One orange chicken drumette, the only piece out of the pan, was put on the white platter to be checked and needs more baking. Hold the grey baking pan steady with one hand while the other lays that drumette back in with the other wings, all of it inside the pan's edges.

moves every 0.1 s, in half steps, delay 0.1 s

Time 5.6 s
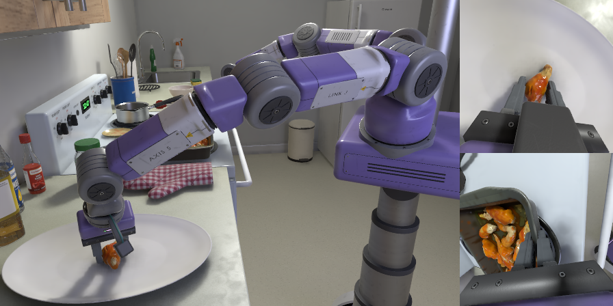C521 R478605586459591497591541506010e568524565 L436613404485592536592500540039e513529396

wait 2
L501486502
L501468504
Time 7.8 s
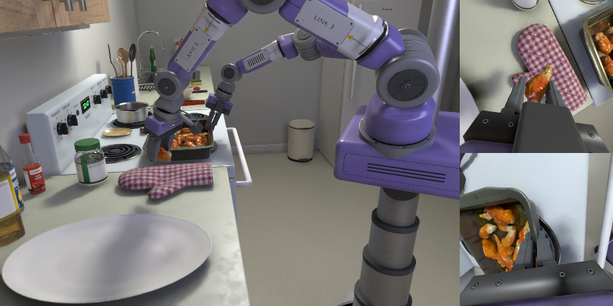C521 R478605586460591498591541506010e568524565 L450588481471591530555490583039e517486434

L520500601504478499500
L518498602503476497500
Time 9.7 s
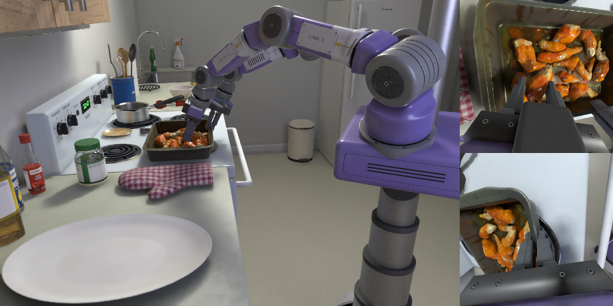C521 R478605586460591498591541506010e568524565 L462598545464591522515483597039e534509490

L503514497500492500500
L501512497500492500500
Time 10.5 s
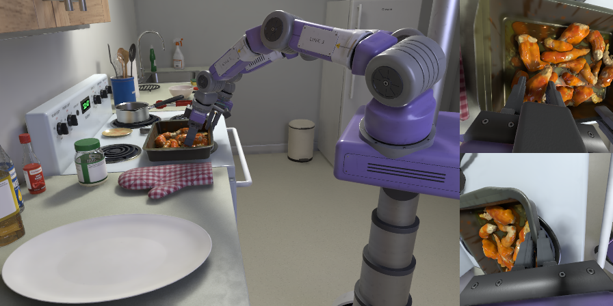C521 R478605586460591498591541506010e568524565 L463602544463591519509483598039e535512492

hold
hold
hold
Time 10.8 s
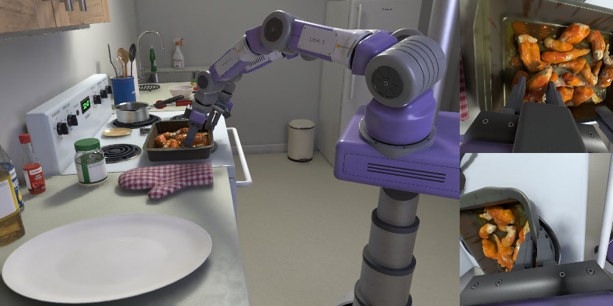C521 R478605586460591498591541506010e568524565 L463602544463591519509483598039e535512492

hold
L500496500
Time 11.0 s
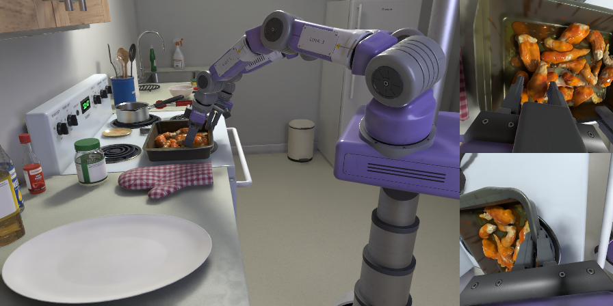C521 R478605586460591498591541506010e568524565 L463602544463591519509483598046e535512492

L500494500
L500500500
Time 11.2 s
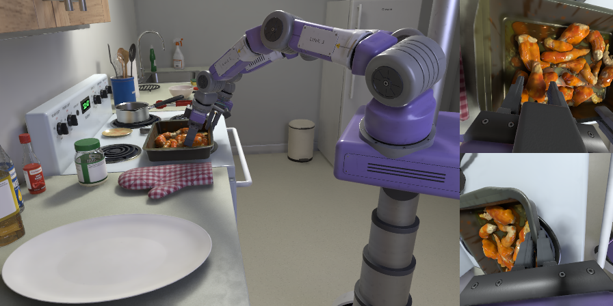C521 R478605586460591498591541506010e568524565 L463602544463591519509483598046e535512492

L500506500500500500529
L500506500
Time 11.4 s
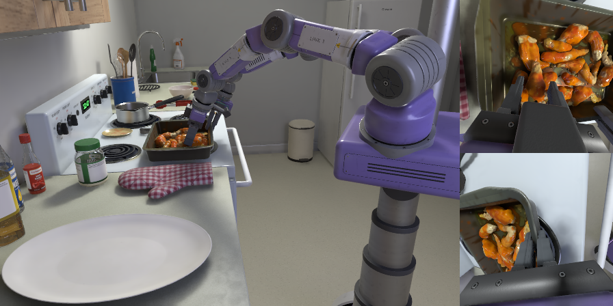C521 R478605586460591498591541506010e568524565 L463602544463591519509483598046e535512492

L500504500
L500504500
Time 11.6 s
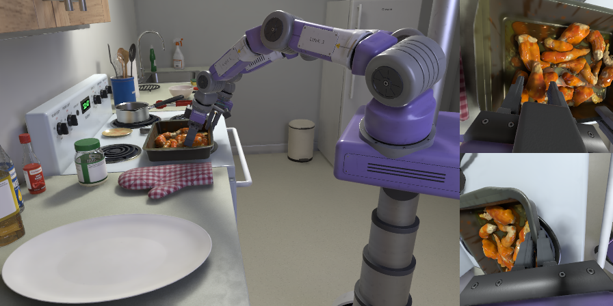C521 R478605586460591498591541506010e568524565 L463602544463591519509483598046e535512492

L500504500
hold
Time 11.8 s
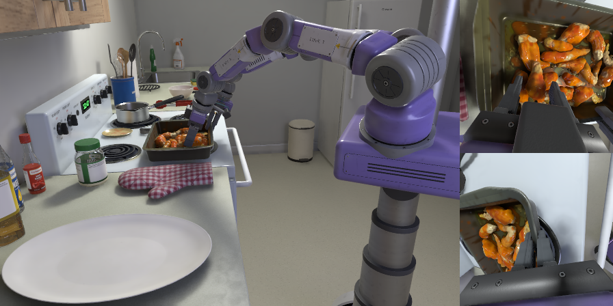C521 R478605586460591498591541506010e568524565 L463603544463591519509483598058e535512492

L500502500
hold
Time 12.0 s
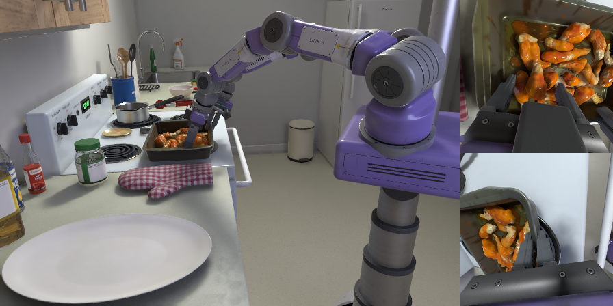C521 R478605586460591498591541506010e568524565 L463603544463591519509483598075e535512492

L500502500
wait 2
L501492497
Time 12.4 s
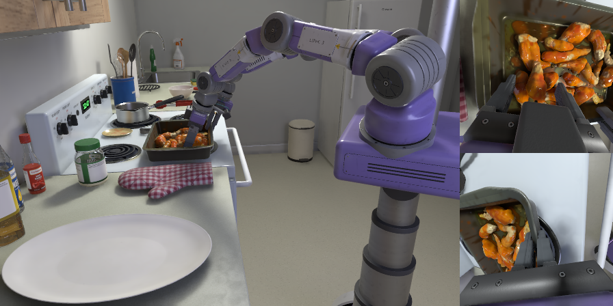C521 R478605586460591498591541506010e568524565 L463603544463591519509483598075e535513492

L503478497
L506456498
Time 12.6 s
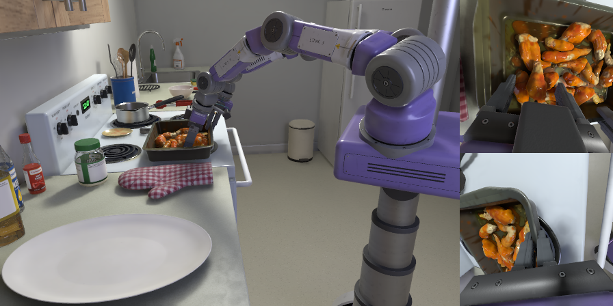C521 R478605586460591498591541506010e568524565 L463603544463591519509483598075e535512492

R500500500500500500520 L509442497
L518426491
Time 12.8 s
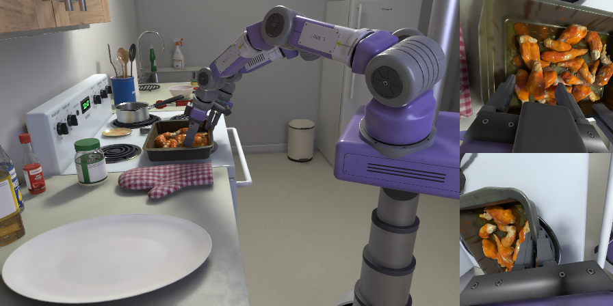C521 R478605586460591498591541506010e568524565 L464598544463591519509483598075e536508491

L525418487
L527418488
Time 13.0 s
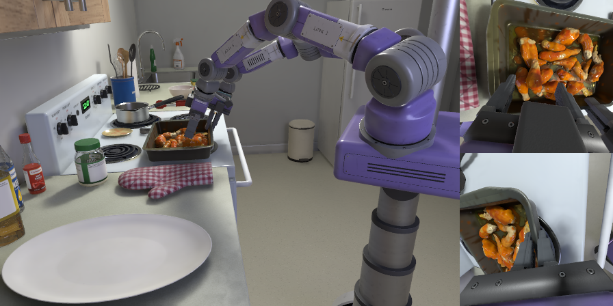C521 R478605586460591498591541506019e568524565 L466590543463591519509483598075e538501490

L527428486
L521446488
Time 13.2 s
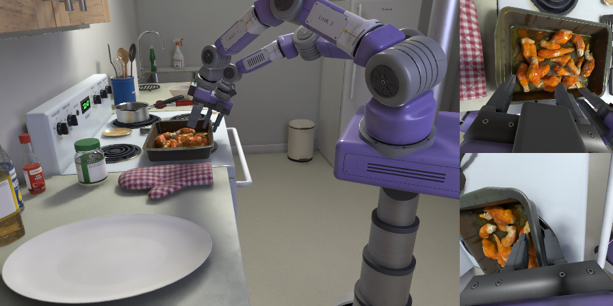C521 R478605586460591498591541506030e568524565 L469581541463591520509482598075e542492488

R500498500 L512464493
R504492501 L506484498
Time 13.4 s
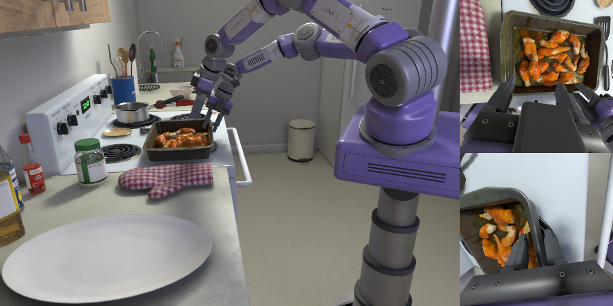C521 R478605586460591498591541506030e568524565 L471574540463591520509482598075e545487487

R509482501 L502496499
R515466501
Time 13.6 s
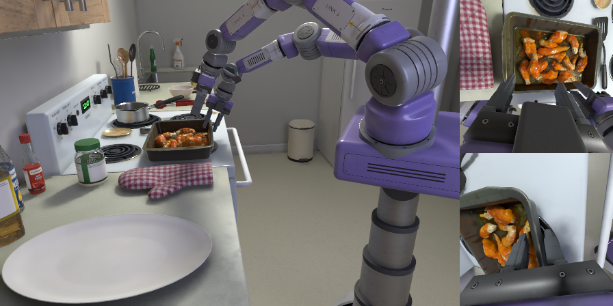C521 R479604586459591498591541506030e568523566 L472572540463591519509483598075e546485486

R520452501
R522436503
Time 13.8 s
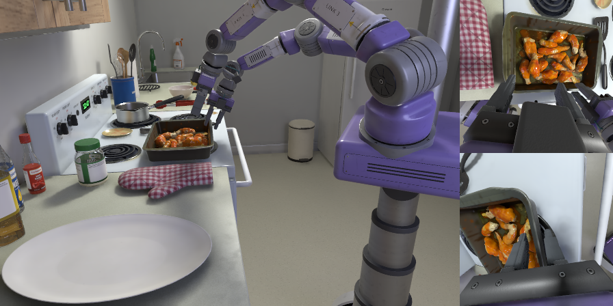C521 R480601587460591498591541506030e570519567 L472572540463591519509483598075e546485486

R524424502500500500526
R523424500
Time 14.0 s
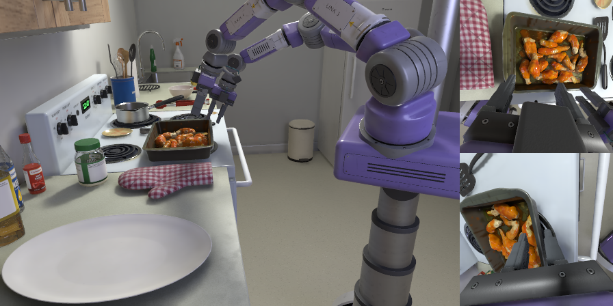C521 R483594587459591498591541506030e573513568 L472572540463591519509483598075e545485486

R522432501
R515450501
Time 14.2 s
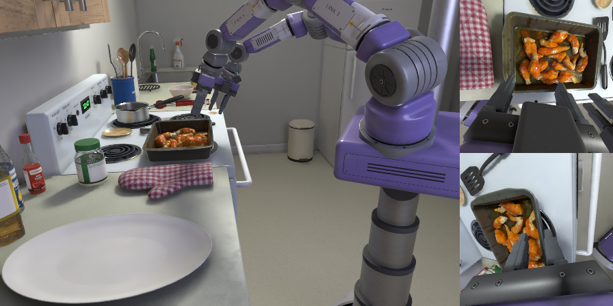C521 R485585587459591498591541506030e577505569 L472572540463591519509483598075e545485486

R511468500
R504484501
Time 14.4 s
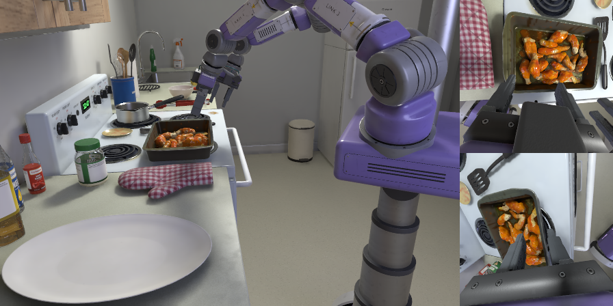C521 R487579587459591498591541506047e579501569 L472572540463591519509483598075e545485486

hold
hold
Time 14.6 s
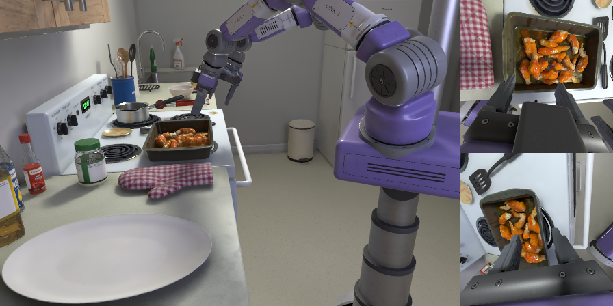C521 R488577587459591498591541506056e580500569 L472572540463591519509483598075e545485486

hold
hold
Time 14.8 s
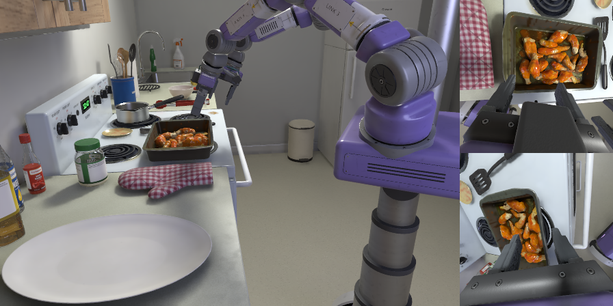C521 R488577587459591498591541506056e580500569 L472572540463591519509483598075e545485486

hold
hold
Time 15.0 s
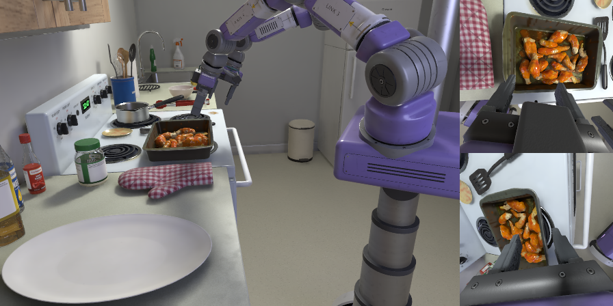C521 R488577587459591498591541506056e580500569 L472572540463591519509483598075e545485486

hold
hold
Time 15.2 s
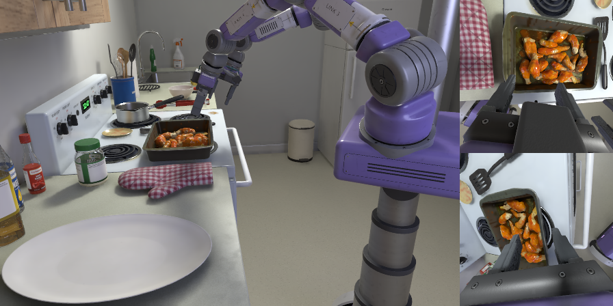C521 R488577587459591498591541506056e580500569 L472572540463591519509483598075e545485486

hold
hold
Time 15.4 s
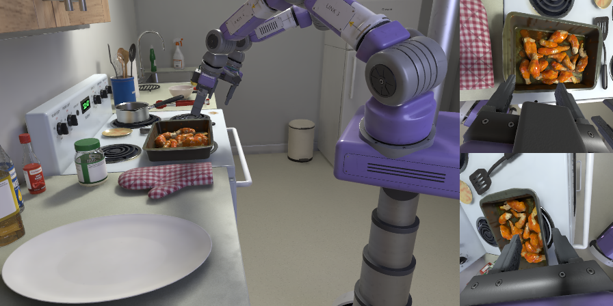C521 R488577587459591498591541506056e580500569 L472572540463591519509483598075e545485486

done
